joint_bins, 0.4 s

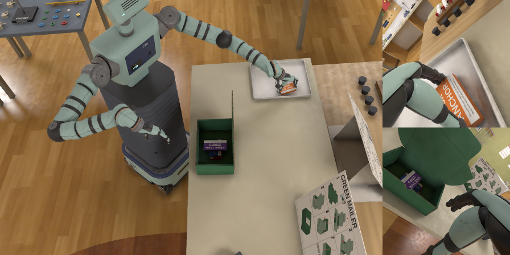R joints 31 82 -14 130 93 -73 47, 440 -262 224, 6 3 -100, 88 47 7, 81, tips 13 -10 103, 18 89 104, 3 90 105. L joints 58 42 -38 40 46 -77 93, 646 478 17, 0 1 -100, -51 -86 -1, 81, tips 12 14 102, 17 -84 106, 4 -83 106. Torso joints 239. Base. Camera 1245 -748 1519, -45 39 -80, 75 65 -11

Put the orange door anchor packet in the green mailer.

128 128 128 128 128 128 128 255 128 128 128 128 128 128 128 128 128 128 128 128 127 128 128 128 214 128 119 131 128 135 129 128 130 128 128 128 128 128
